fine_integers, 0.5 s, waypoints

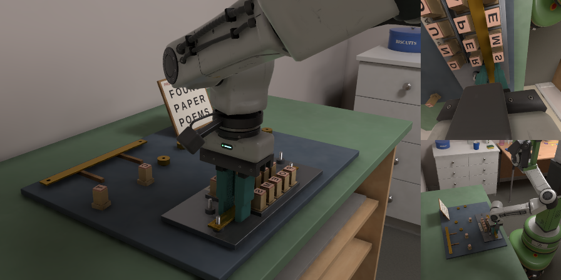R 583 162 41, 1 0 -100, -99 14 -1, 19. Base. Camera 335 718 385, 43 -83 -36, -89 -46 0
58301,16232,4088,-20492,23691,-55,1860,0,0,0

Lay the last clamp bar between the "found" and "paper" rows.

58301,16232,4888,-20517,23721,-8,2860,-15,-18,0
